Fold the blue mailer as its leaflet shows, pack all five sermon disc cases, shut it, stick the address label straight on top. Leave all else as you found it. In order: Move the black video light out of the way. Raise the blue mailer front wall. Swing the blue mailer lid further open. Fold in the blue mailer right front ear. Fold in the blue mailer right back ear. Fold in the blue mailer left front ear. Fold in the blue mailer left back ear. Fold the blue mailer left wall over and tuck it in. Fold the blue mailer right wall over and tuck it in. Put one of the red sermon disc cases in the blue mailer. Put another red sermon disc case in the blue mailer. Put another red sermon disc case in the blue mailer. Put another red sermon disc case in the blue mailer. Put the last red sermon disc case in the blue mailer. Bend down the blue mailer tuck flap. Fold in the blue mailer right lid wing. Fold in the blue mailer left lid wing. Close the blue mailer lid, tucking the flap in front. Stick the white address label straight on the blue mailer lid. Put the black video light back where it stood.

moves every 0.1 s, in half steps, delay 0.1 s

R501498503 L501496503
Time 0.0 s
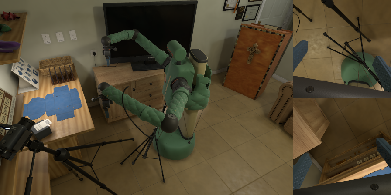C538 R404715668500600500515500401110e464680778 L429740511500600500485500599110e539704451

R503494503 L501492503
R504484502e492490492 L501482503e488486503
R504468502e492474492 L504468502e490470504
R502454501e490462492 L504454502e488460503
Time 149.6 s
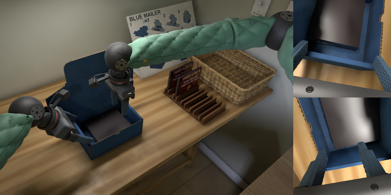C543 R490658400499600500439500579052e615583414 L457668380552576540561500421110e397636236

R597468588500500500497e589498497
R600468587501498498500e588500495
R601474586501498498500e585510492
R603478587e582510490
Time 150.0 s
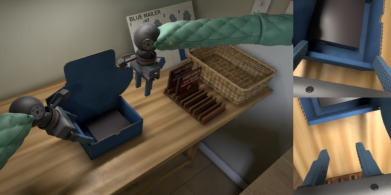C543 R510652419499600499438500578046e636582413 L458668380551576540561500421110e397636236

R604486582e577508487
R605488581500498500500
R606492579500498500496
R606492582501498498500
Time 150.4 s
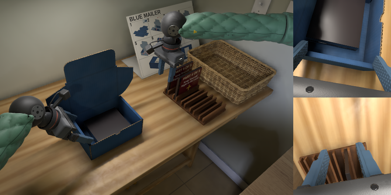C543 R532649437499600499437500578046e656584410 L458668380551576540561500421110e397636236

R601498576e555512484
R596504572e546512485
R576506556e531512490
R539502529
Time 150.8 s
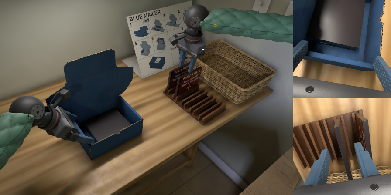C543 R553649453499600499436500577042e671587406 L458668380551576540561500421110e397636236

hold
hold
hold
hold
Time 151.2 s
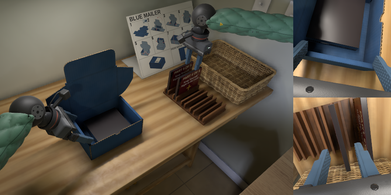C543 R558650457500600500436500577042e674587405 L458668380551576540561500421110e397636236

hold
R498496496
R496496495
hold
hold
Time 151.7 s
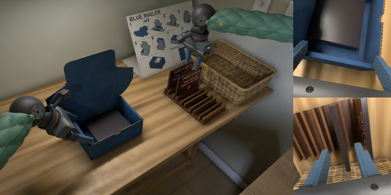C543 R558650457500600500436500577042e674587405 L458668380551576540561500421110e397636236

hold
R501536496
R499568494500498500460
R501558496500498500460
R499518497500498500460
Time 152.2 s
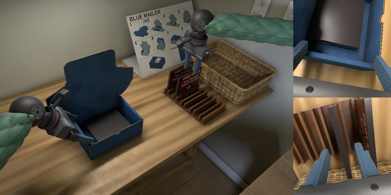C543 R558657456500600500436500577042e673590405 L458668380551576540561500421110e397636236

R501498496500500500467
hold
hold
R499488497
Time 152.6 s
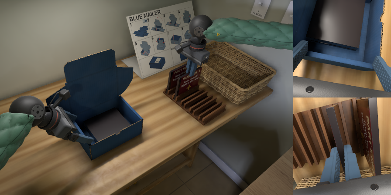C543 R558660456500600499436500577009e673591405 L458668380551576540561500421110e397636236

R498450496e485482504
R490410490e483468503
R464404468503500502500e474466506
R439428444507502504500
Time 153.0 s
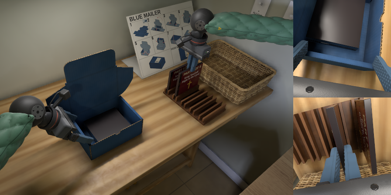C543 R557651456499600499436500577009e673587405 L458668380551576540561500421110e397636236

R427448426512502508500
R425460415515502513500
R433476411522504517500e485492504
R438484407524504521500e489490502
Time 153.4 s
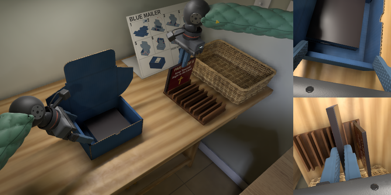C543 R543639442494600508437490577009e669583406 L458668380551576540561500421110e397636236

R434492405526504522500e479490505
R427494412524502521500
R412500419522502517500
R407504427517500514500
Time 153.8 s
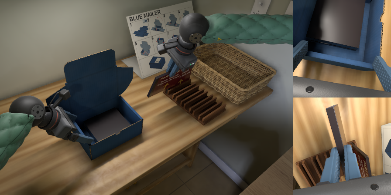C543 R529638424480594526442467575009e666581406 L458668380551576540561500421110e397636236

R401506433515500513500e401490525
R400506437515500513500e393488522
R400506437517500511500e387492520
R402506438515498513500e388500516
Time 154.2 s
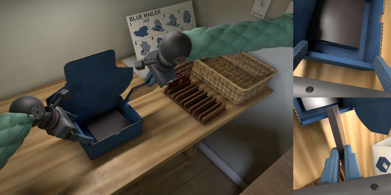C543 R509639410471588537447453570009e648578411 L458668380551576540561500421110e397636236

R402506438515498513500e381502511
R402512441514500512500e381506508
R413536458510500510500e392522506
R428558478507500504500e407536505
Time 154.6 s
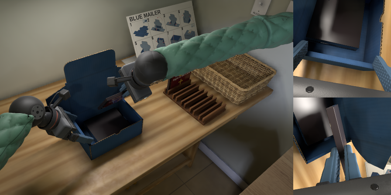C543 R488641398464581546451442565009e625577413 L458668380551576540561500421110e397636236

R461546493503500502500
R488516499
hold
hold
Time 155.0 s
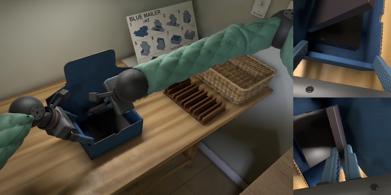C543 R478650395463579549452439563009e613582414 L458668380552576540561500421110e397636236

hold
R503496499
R504496501
R506496502
hold
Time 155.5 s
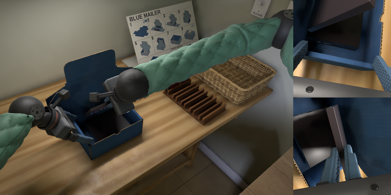C543 R478650395463579549452439563009e614582414 L458668380552576540561500421110e397636236

hold
hold
R497526505
R490552510502500501500
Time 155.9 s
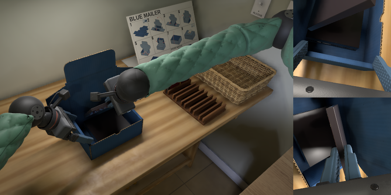C543 R479650395463579549452439563009e614582414 L458668380552576540561500421110e397636236

R490550510
R496526507500500500524
R499512502497500498500
R501508498493500496540
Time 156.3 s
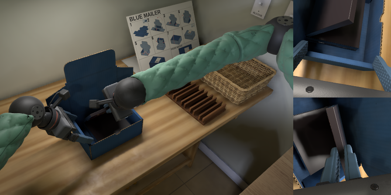C543 R477659397463579549452439563020e612587415 L458668380552576540561500421110e397636236

R501512498487500491524e488502499
R503520499481500485500
R506532495475500480500
R511542488471500478500
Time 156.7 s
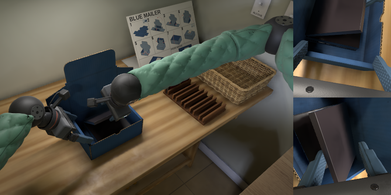C543 R477663397470587540447450569055e611587414 L458668380552576540561500421110e397636236

R513550485470500477500
R512552486470500477500
R510552490470500477500
R507546493473500479500e470532499
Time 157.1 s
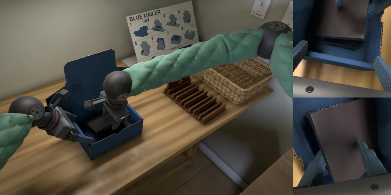C543 R479674394485597519441476577055e607592415 L458668380552576540561500421110e397636236

R505534496482500488500e477524499
R504526498488500492500
R507520497490500490500
R508502496490500490500
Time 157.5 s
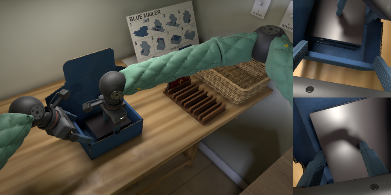C543 R480679393493599508440489579057e604595414 L458668380551576540561500421110e397636237

R509458497490500493500
R512410501492500494500
R526394518493500496500
R546410539495498494496
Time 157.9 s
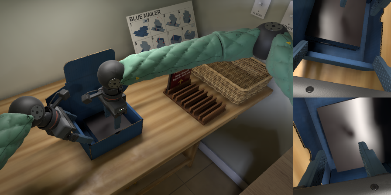C543 R482668393498600502439497579055e605592414 L458668380552576540561500421110e397636236

R570434564e568476503
R585456582498498499497e581484502
R594464593
R591466591500500500497
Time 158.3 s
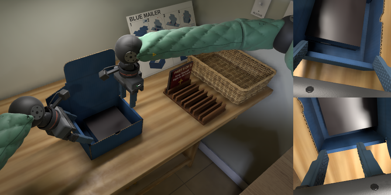C543 R496656407499600500438500578048e620586415 L458668380552576540561500421110e397636236

R591470593500498500500
R587476593e569502494
R588480598
R584482601501498498500
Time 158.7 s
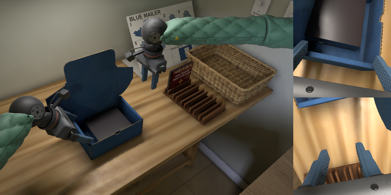C543 R515651427499600500437500578045e639586414 L458668380551576540561500421110e397636236

R581488601
R581492606501498498496e539506493
R580494603
R582494599
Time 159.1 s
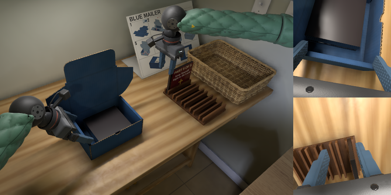C543 R532649449500600500436500577041e652587411 L458668380551576540561500421110e397636236

R584500586
R580506571
R551504539
hold
